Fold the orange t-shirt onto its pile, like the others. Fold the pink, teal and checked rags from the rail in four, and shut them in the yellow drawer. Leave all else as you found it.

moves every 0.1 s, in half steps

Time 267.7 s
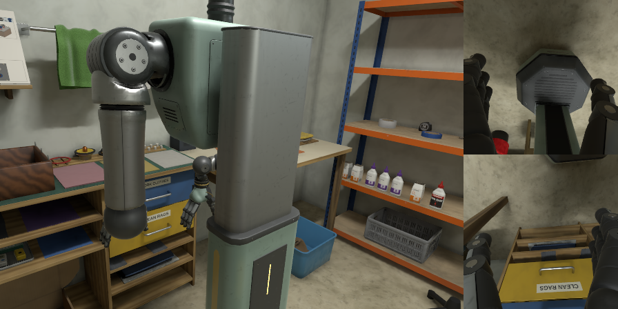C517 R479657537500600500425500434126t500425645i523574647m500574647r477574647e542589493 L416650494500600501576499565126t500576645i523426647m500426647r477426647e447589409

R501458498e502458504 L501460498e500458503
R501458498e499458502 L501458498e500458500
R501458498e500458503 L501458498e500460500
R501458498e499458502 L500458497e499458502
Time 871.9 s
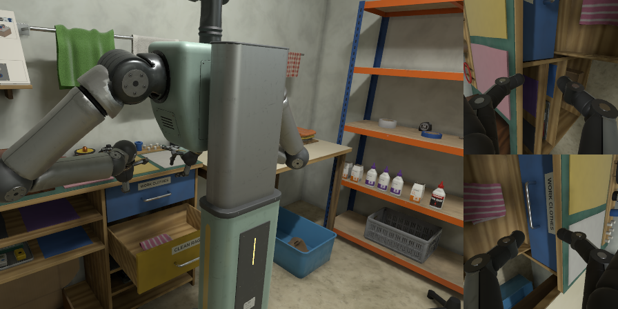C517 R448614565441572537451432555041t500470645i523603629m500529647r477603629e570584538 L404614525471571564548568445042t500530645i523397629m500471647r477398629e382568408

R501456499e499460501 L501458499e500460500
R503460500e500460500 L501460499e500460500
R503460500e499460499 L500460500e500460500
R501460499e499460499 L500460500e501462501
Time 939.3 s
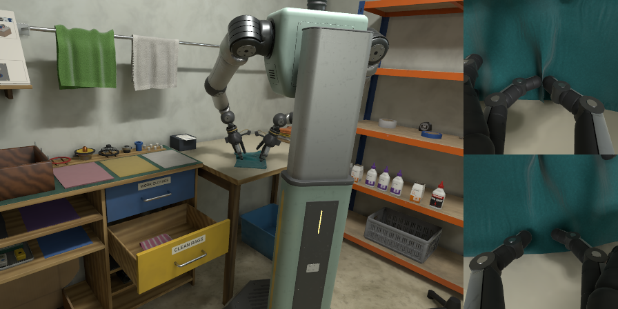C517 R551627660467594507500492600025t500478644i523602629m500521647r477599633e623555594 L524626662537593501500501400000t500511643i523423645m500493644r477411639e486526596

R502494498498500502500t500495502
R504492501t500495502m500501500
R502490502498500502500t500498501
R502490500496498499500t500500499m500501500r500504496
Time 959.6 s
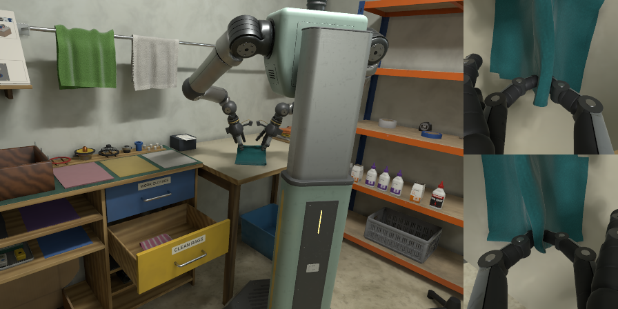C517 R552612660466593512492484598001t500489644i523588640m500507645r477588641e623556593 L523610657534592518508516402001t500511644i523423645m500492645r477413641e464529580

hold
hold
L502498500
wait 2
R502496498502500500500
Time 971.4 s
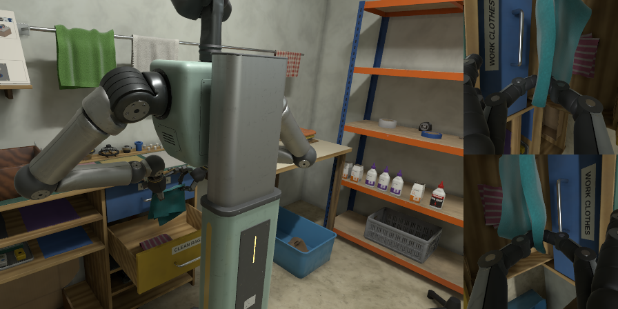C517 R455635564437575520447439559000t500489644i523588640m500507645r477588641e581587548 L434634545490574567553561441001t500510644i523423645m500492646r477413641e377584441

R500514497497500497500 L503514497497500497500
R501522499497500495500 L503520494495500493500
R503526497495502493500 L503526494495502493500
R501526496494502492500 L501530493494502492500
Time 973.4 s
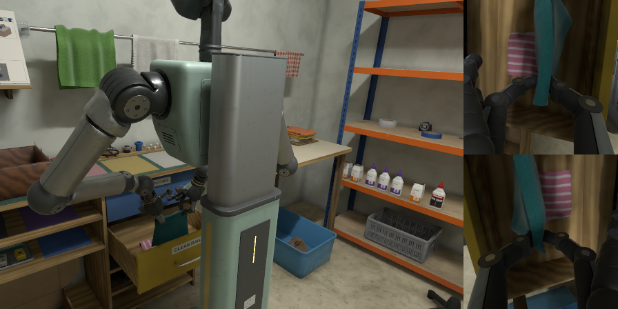C517 R458665560462592503436471571000t500489644i523588640m500507645r477588641e563598549 L437663541516586548564528429001t500511644i523423645m500492646r477413641e387592438

R504528496491500489500 L503528497492500490500e501502514
R503526497492502490500 L503528494492502490500
R501526496492502490500 L501526496492502490500
R500526497492500490500 L501526499492500490500
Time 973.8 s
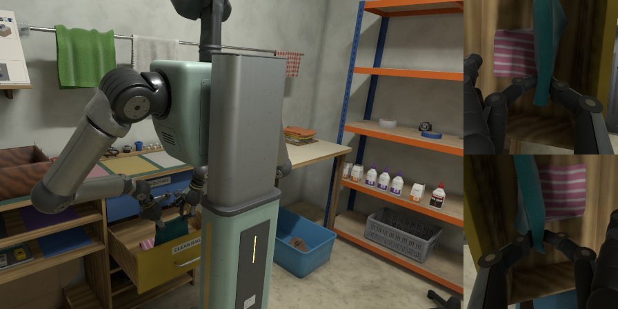C517 R458671560469595498435480573000t500489644i523588640m500507645r477588641e557600549 L437670541522587543565519427001t500511644i523423645m500492646r477413641e387593441

R499528499494500492500 L500526500494500492500
R499528501495500493500 L496528502494500495500
R496526504 L495526503497500497500
R493526507497500497500 L495526506499500499500
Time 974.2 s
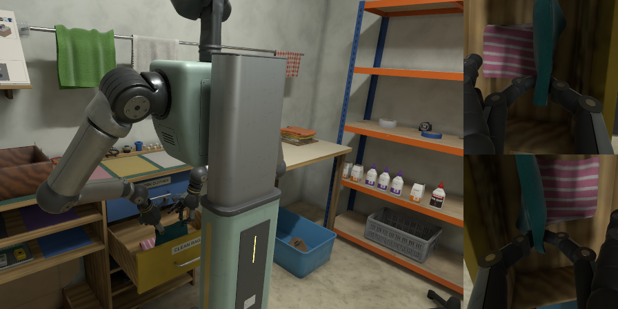C517 R458677560473596494434486574000t500489644i523588640m500507645r477588641e552602550 L437676541526588539566513426001t500511644i523423645m500492646r477413641e389594443

R492524509 L493524507499500499500
R489520512 L489520512
R486518512 L487518515
R484516515 L484518515
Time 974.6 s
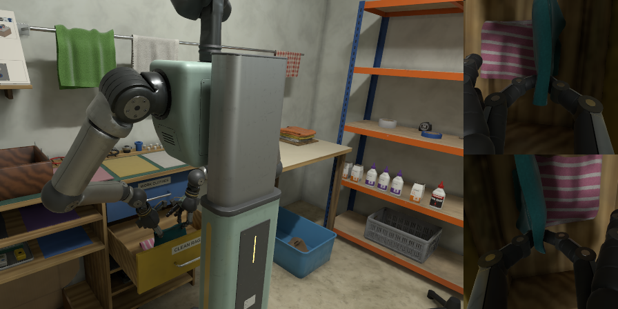C517 R456682563474596493434488574000t500489644i523588640m500507645r477588641e548602551 L435681544527588539566512426001t500511644i523423645m500492646r477413641e390595446

R484516518 L482516517501500501500
R484516518501500501500 L484516518
R485516516503500503500 L485516516501500501500
R487516515503500503500 L484518515503500503500
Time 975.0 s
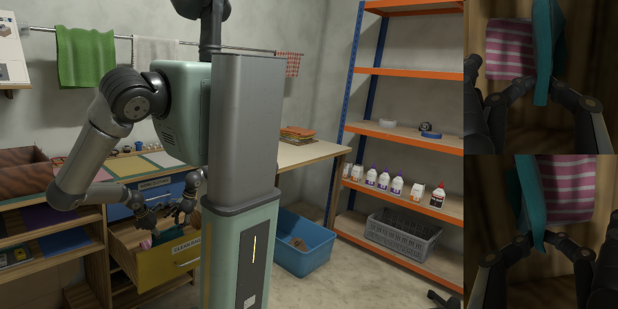C517 R452686567474596494434487574000t500489644i523588640m500507645r477588641e544603552 L431685547527588539566513426001t500511644i523423645m500492646r477413641e391595450

R487516515503500503500 L485518516503500503500
R484516515503500503500 L485518516503500503500
R485518514503500503500 L487518515503500503500e502498518
R487518515 L486518512503500503500
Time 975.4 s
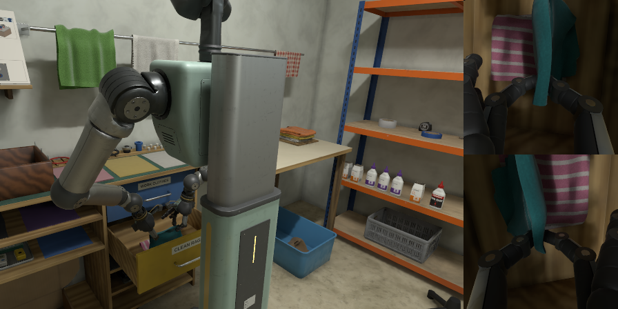C517 R449691570472596496434484574000t500489644i523588640m500507645r477588641e541603553 L428689552525588541566516426001t500511644i523423645m500492646r477413641e392595453

R485518516503500503500 L485516514503498503500
R485518516503500503500 L485518516503498503500
R488518513503500503500 L485518516503500503500
R485516514503500503500 L487516515503500503500
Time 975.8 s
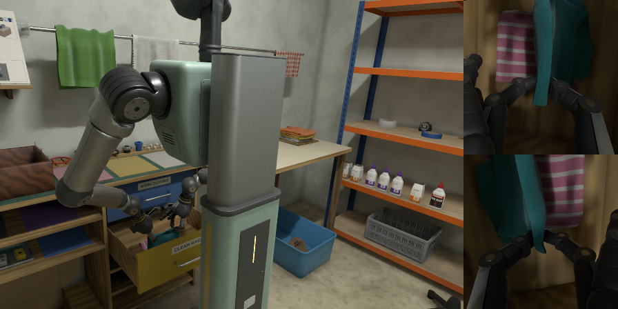C517 R446694574471596497434482573000t500489644i523588640m500507645r477588641e538603555 L425693555524587543566518427001t500511644i523423645m500492646r477413641e394596457

R485516514503500503500 L485516514503500503500
R485518514503500503500 L487518515503500503500
R487518515504500504500 L487518515504500504500
R487516515504500504500 L485518514504500504500
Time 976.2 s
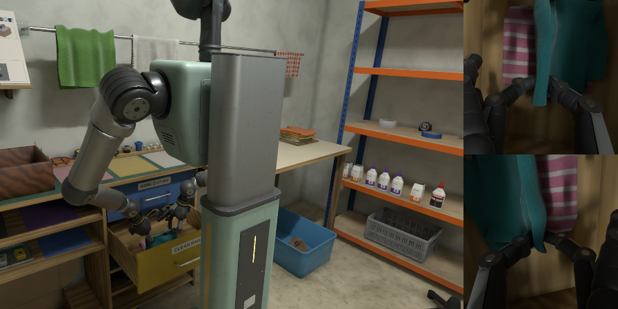C517 R442699578469595499435479573000t500489644i523588640m500507645r477588641e534603555 L421698559522587545565521427001t500511644i523423645m500492646r477413641e396596461

R487518515504500504500 L485518514504500504500
R485518514504500504500 L487516515504500504500
R485518514504502504500 L487518515504500504500
R487516515504502504500 L485518516504500504500
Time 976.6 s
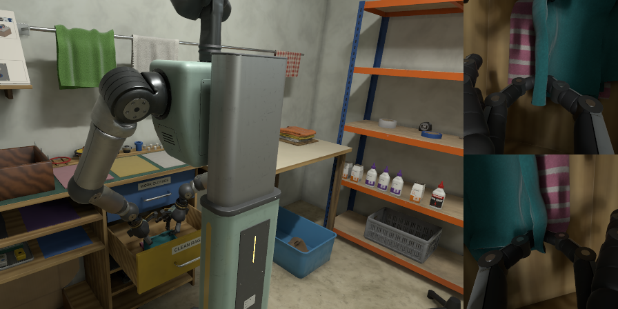C517 R439703581466594502435475572000t500489644i523588640m500507645r477588641e530603556 L419701562520586547565525428001t500511644i523423645m500492646r477413641e399596465

R487516515503500503500 L485518514
R486516512503500503500 L488514513503500503500
R489514512504500504500 L488514511504500504500
R492510509 L490512508
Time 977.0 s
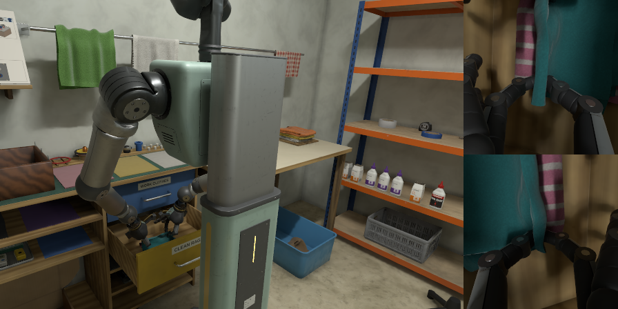C517 R436707584464593505436472572001t500489644i523588640m500507645r477588641e526603556 L415706566518585550564528428002t500511644i523423645m500492646r477413641e402596470

R493506507 L495508506
R495504503501500501500 L497502503501498501500
hold
R501498499
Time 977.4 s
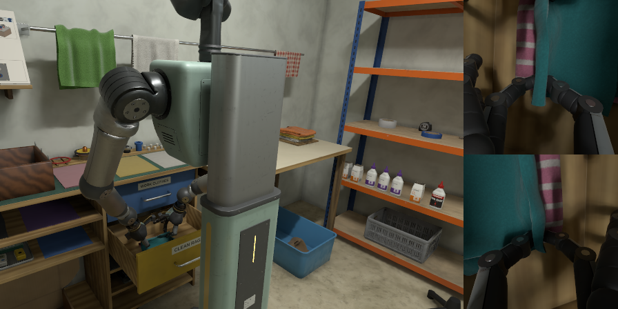C517 R435709586463593506436470571001t500489644i523588640m500507645r477588641e524603556 L414707567517585551564530429002t500511644i523423645m500492646r477413641e403596472

hold
hold
hold
R501498499
L499500499
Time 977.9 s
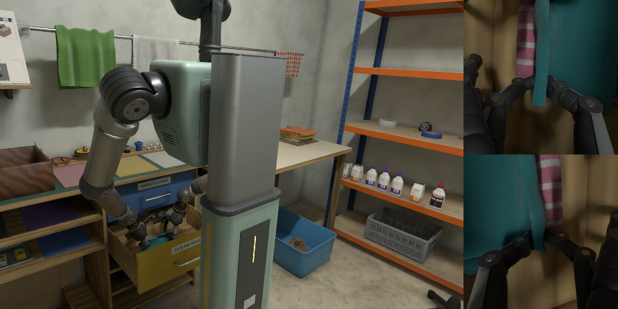C517 R435708586463593506436470571001t500489644i523588640m500507645r477588641e524603556 L414707567517585551564530429002t500511644i523423645m500492646r477413641e403596472

hold
hold
hold
R505492494499500499500t500506498m500491496 L508490494499502499500t500494498m500510496
R512482487t500507497m500489495 L514482488t500493497m500512494
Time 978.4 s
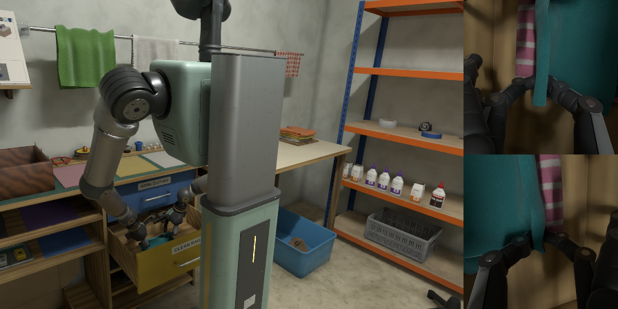C517 R436708585463593505436471571000t500489644i523588640m500507645r477588641e525603556 L415707566517585550564529429001t500510644i523423645m500492646r477413641e403596471

R517476481497500497500 L516476479497500497500
R520472478496500496500t500507497 L520470478496500496500m500513494e474496472
R522470479496500496500 L520468478496500496500
R520470478496500496500 L520468478496500496500
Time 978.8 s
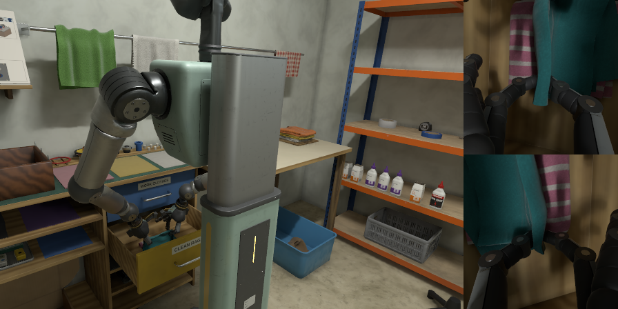C517 R440702581466594503436474572000t500489644i523588640m500507645r477588641e531603555 L418701562519586548564526428001t500510644i523423645m500492646r477413641e398596464

R522468479496500496500 L521468476496500496500
R520468478496498496500e524496503 L522468479496502496500
R520470478 L522470479
R522468479499500499500 L520468478499500499500
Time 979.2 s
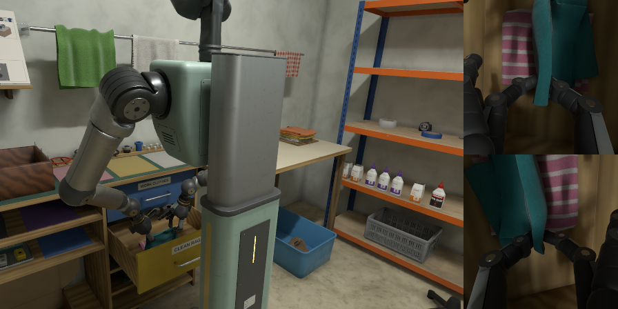C517 R443697577468595500435478573000t500489644i523588640m500507645r477588641e538603555 L422695558521587545564522427001t500510644i523423645m500492646r477413641e394596458

R523468475 L523466475499500499500
R521468476499500499500 L521468476499500499500
R521468476 L521468476
R519466479 L520468478499500499500
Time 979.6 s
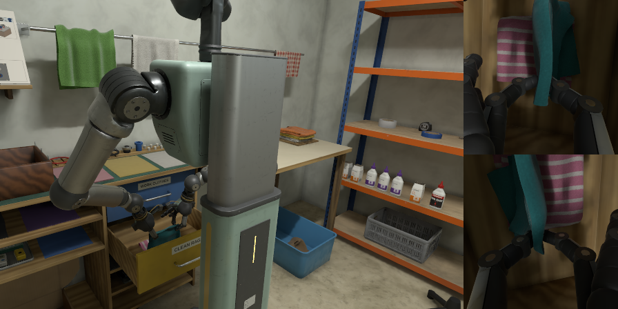C517 R449689571469595499435479573000t500489644i523588640m500507645r477588641e545602553 L427688552522587544565521427001t500510644i523423645m500492646r477413641e392595451

R516466482 L516466482
R513464485 L513464485e485492484
R512464487503500503500 L512462487503500503500e485490481
R512462487507500507500 L511460488506500508500e487492478
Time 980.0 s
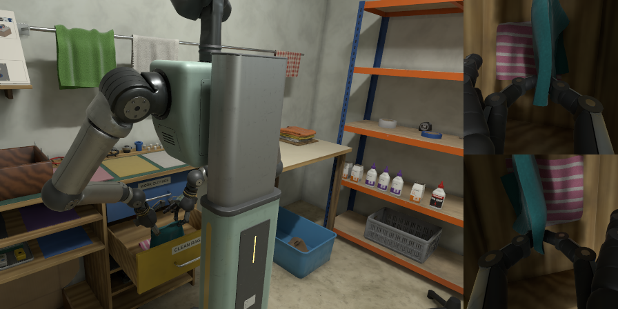C517 R451682568468595499435479573000t500489644i523588640m500507645r477588641e550602552 L430681549522587544565521427001t500510644i523423645m500492646r477413641e389594447

R514460488508500510500 L512460487508500510500
R511458488506498511500 L511458488508500510500
R508456491508498510500 L509456490508500510500
R508456491508498510500 L510456492508500510500
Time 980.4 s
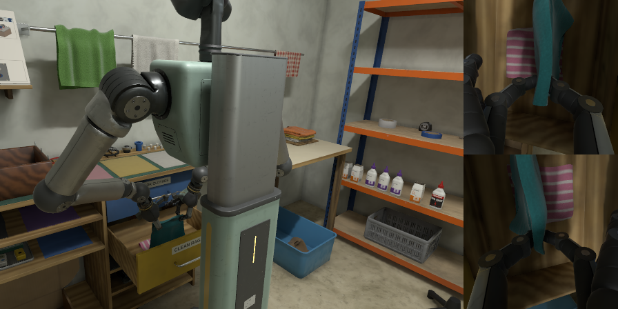C517 R453674565462592504436471571000t500489644i523588640m500507645r477588641e559599551 L432672547516586549563529428001t500510644i523423645m500492646r477413641e387593441

R508458491508500510500 L507458493508498510500
R505456494508500510500 L507456493508498510500
R504456496508498510500 L505456494508500510500
R504458496508498510500e527482508 L503458497508500510500e488490495
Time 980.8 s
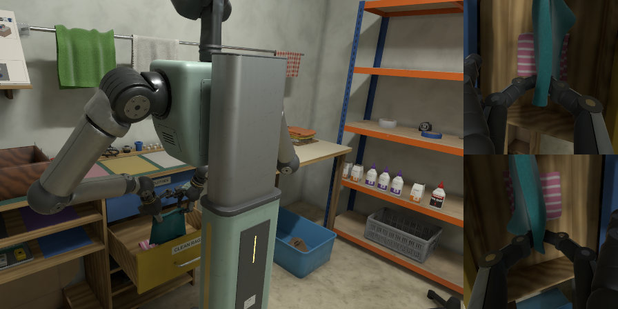C517 R455663564455589509438461569000t500489644i523588640m500507645r477588641e566596550 L434662545509584554561539431001t500510644i523423645m500492646r477413641e386592437

R503460497506500508500 L503458500506498508500
R501458499505500507500 L500456500505498507500
R503456500505498507500 L501456499505500507500t500493497
R501456499505498507500 L501456499506500508500
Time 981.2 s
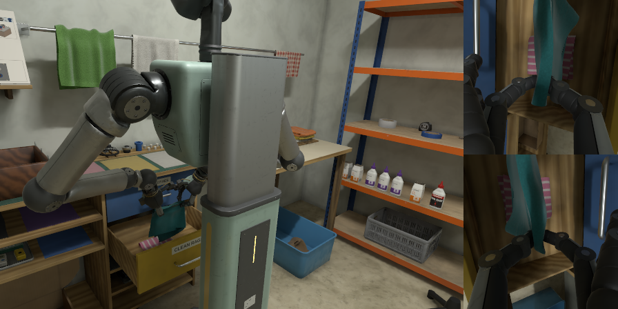C517 R455654564450585512440455566000t500489644i523588640m500507645r477588641e571592552 L434652545504582558559545433001t500510644i523423645m500492646r477413641e384590437

R501456499506500508500 L503458500506498508500
R501458499506500508500 L501458499505498507500
R501458499505498507500 L501456499505500507500e490492505
R500456500505498507500 L500456500505500507500e489490506
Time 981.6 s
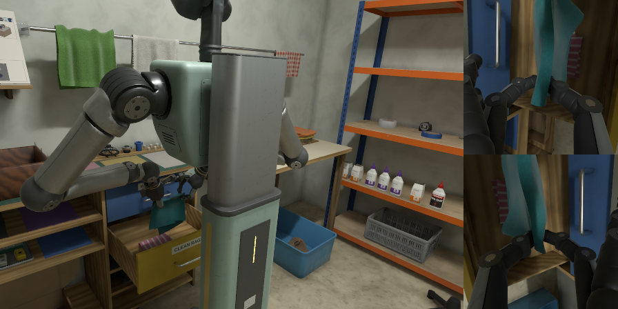C517 R455645564445582515442450564000t500489644i523588640m500507645r477588641e574590553 L434643545499579561557550435001t500510644i523423645m500492646r477413641e383589437

R499456501505500507500 L499458501505498507500
R499458499505500507500 L499458501505498507500
R500460497505498507500 L500460500505500507500
R500464500506498505500 L500464500505500507500
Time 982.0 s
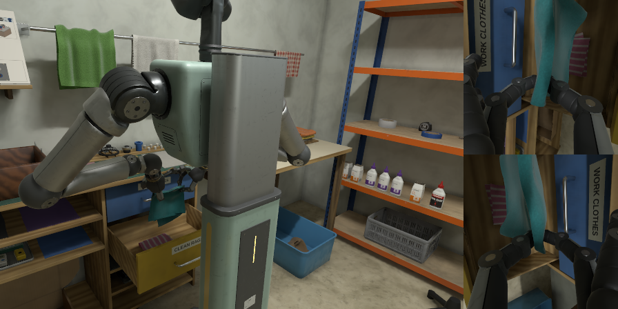C517 R455636564441579517445445562000t500489644i523588640m500507645r477588641e577587554 L433634545494577563555555437001t500510644i523423645m500491646r477413641e382588437

R499470501504500504500 L500470500
R500478500503500503500 L500476500503500503500
R500486500
L501496499
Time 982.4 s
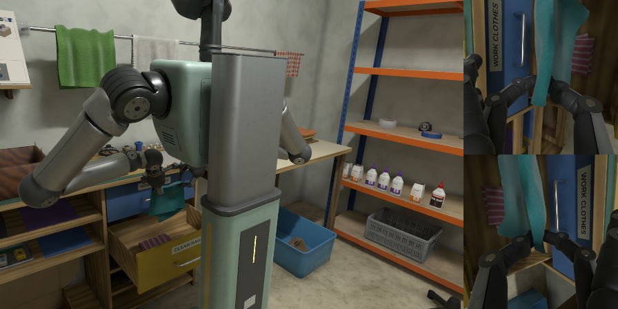C517 R454631565439577519445442561000t500489644i523588640m500507645r477588641e577586555 L433630546492576565554558439001t500510644i523423645m500491646r477413641e381588438

hold
hold
hold
hold
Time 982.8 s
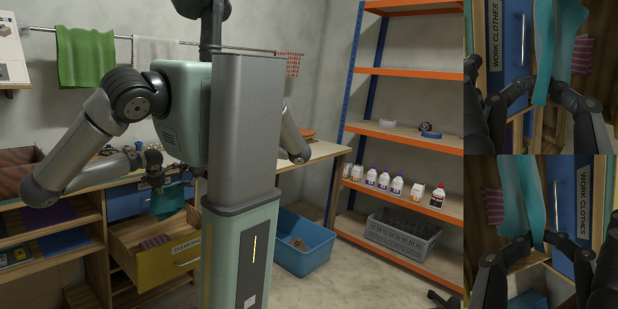C517 R454631565439577519446442561000t500489644i523588640m500507645r477588641e577586555 L433630546492576565554558439001t500510644i523423645m500491646r477413641e381588438

hold
R500494497 L500494500e496492504
R500484497e501484501 L500484500e496482504
R501472499e501472501 L500472497e499472501
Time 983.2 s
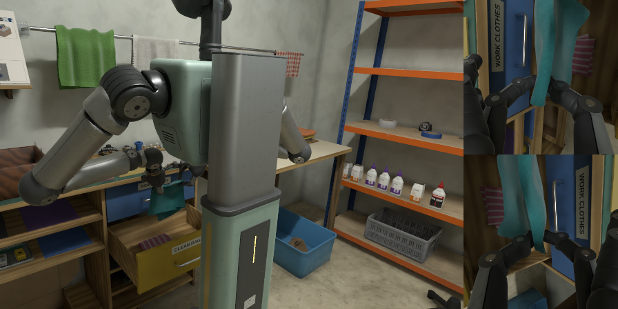C517 R454629565439577519446442561000t500489644i523588640m500507645r477588641e577585555 L433628546492576565554558439001t500510644i523423645m500491646r477413641e381586439

R501464499e501462501 L501464496e500464500
R500454497e500458503 L500454497e504462498
R501444499e498454509 L501446499e511466497
R501446499e499454507 L501446499e508464497
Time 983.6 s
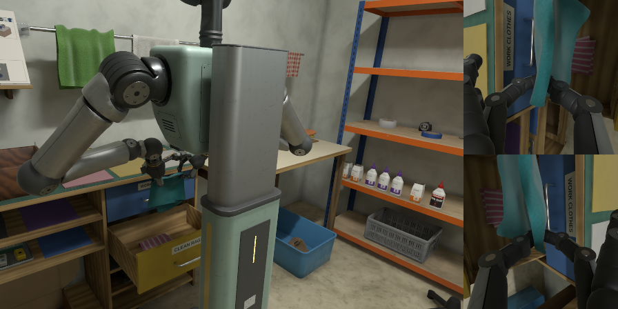C517 R454621565439577519446442561000t500489644i523588640m500507645r477588641e577575556 L433620546492576565554558439001t500510644i523423645m500491646r477413641e382578438

R500452497e499456504 L501450499e504460498
R500454497e500456500 L500454497e500456500
R500456497e500458500 L500456497e499456501
R500456497e500458500 L500458500e500458500
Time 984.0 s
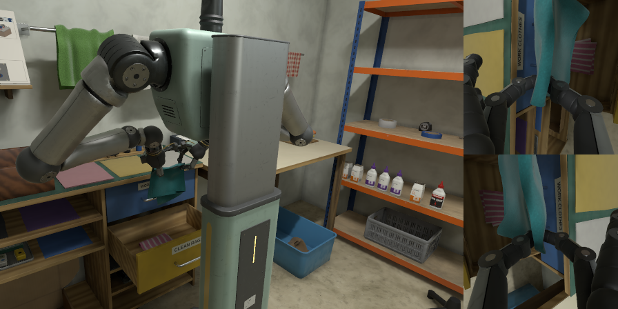C517 R454610565439577519446442561000t500489644i523588640m500507645r477588641e577566557 L433608546492576565554558439001t500510644i523423645m500491646r477413641e382569438

R500454500e500456500 L500456500e500456500
R501456499e501456499 L501456499e499456501
R501456499e501458499 L500456497e499456501
R500454497e499458501 L500454497e501460499
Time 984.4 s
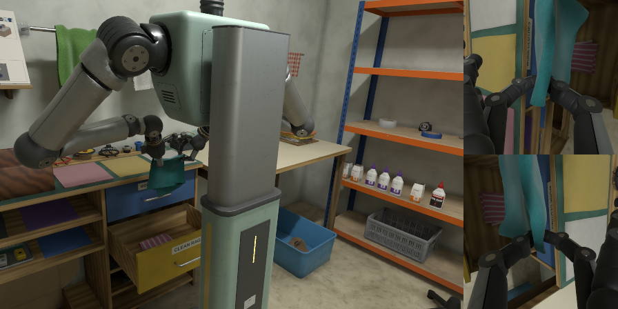C517 R454600565439577519446442561000t500489644i523588640m500507645r477588641e577556557 L433599546492576565554558439001t500510644i523423645m500491646r477413641e382559438

R500454497e500458500 L501456499e500458500
R501458499e500458500 L501458499e499456501
R501456499e500458500 L501456499e500458500
R501456499e500458500 L500456497e500458500
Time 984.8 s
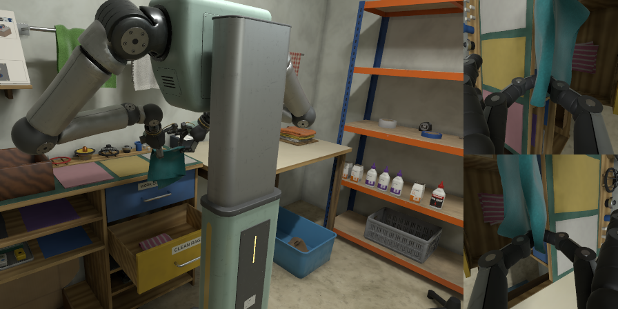C517 R454591565439577519446442561000t500489644i523588640m500507645r477588641e577547557 L433589546492576565554558439001t500510644i523423645m500491646r477413641e382550438

R500458497e500458500 L500458497e500458500
R500462497e501458496 L500462497e493452502
R501472499e504464490 L503472497e488450505
R501482499e503476494 L501482499e492468503
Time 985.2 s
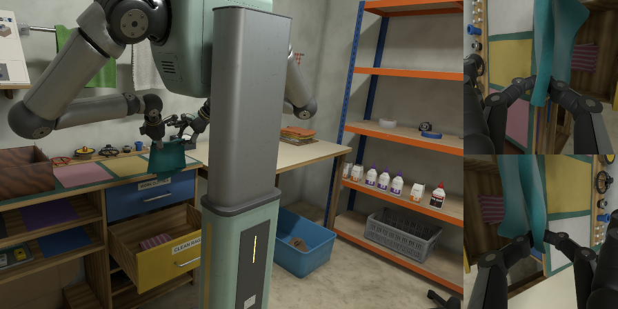C517 R454583565439577519446442561000t500489644i523588640m500507645r477588641e577538556 L433582546492576565554558439001t500510644i523423645m500491646r477413641e381540438

Le497490500
hold
hold
hold
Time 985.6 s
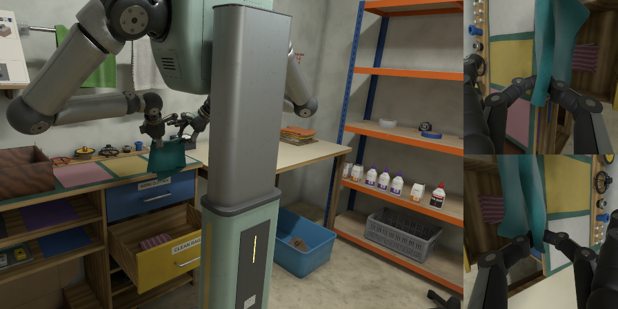C517 R454582565439577519446442561000t500489644i523588640m500507645r477588641e577537555 L433581546492576565554558439001t500510644i523423645m500491646r477413641e381538439

hold
hold
B501495496
B502487489
